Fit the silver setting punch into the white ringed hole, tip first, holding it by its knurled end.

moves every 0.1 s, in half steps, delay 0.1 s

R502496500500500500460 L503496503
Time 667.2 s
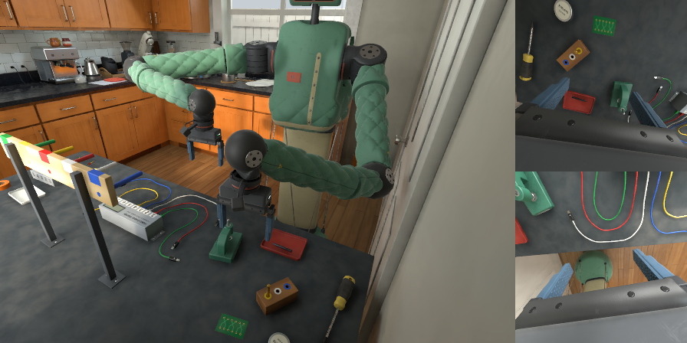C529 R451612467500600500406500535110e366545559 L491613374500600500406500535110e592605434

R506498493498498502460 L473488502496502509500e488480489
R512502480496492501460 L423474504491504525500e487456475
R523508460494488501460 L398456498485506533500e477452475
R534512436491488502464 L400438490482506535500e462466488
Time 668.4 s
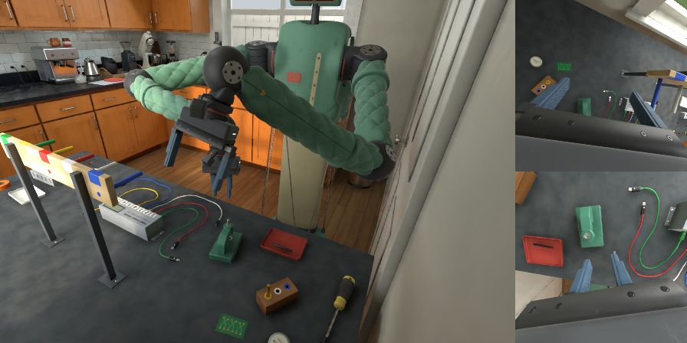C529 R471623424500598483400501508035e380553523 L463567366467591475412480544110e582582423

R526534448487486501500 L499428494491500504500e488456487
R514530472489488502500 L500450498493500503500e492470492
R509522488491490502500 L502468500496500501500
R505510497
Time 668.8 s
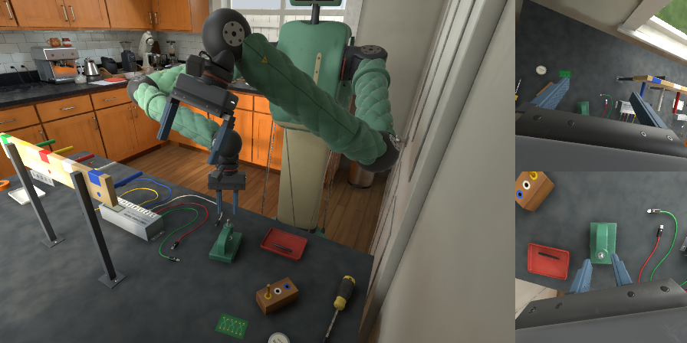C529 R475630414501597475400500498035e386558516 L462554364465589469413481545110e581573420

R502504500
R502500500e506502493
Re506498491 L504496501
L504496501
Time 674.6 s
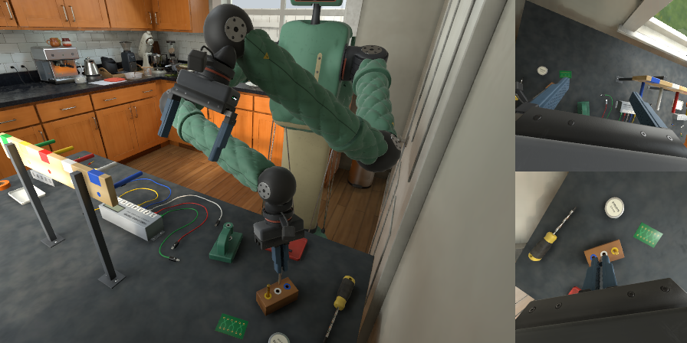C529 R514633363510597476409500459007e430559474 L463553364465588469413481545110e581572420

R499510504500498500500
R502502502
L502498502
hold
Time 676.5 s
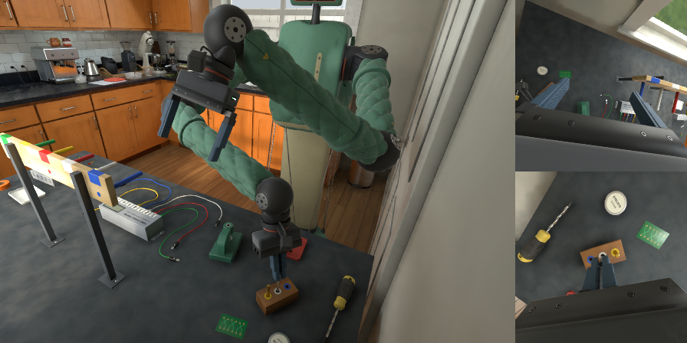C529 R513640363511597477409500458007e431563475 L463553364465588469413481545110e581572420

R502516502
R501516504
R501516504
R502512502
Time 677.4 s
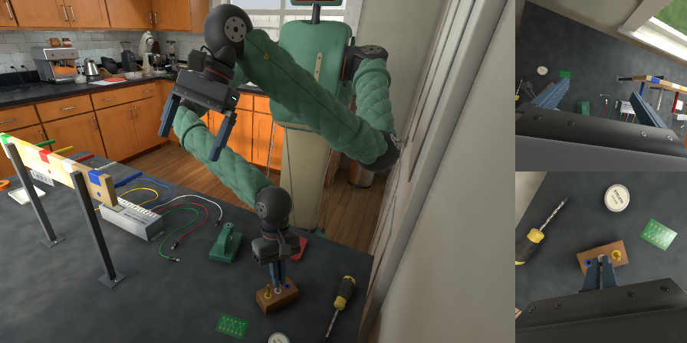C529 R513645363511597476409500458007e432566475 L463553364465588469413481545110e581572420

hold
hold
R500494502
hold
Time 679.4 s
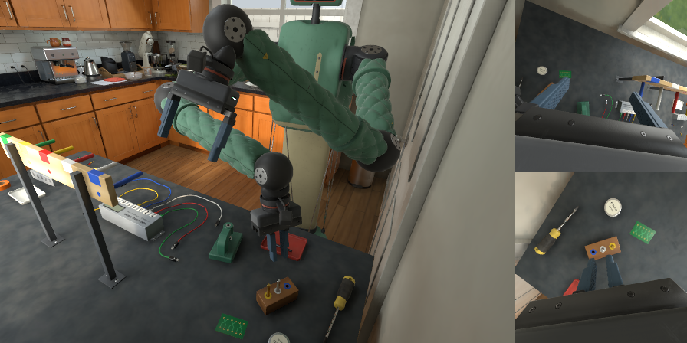C529 R512624365511597476409500458019e426555476 L463553364465588469413481545110e581572420

hold
hold
hold
hold
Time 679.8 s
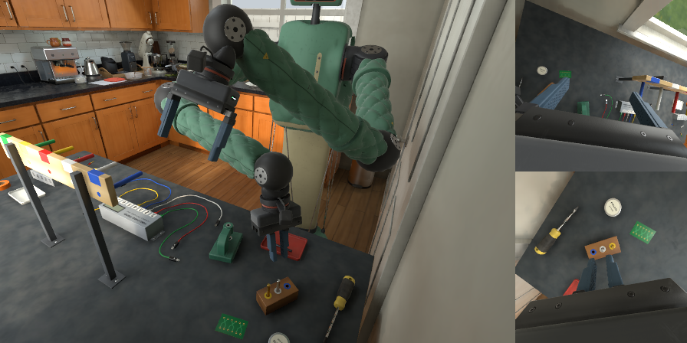C529 R512624365511597476409500458019e426555476 L463553364465588469413481545110e581572420

done
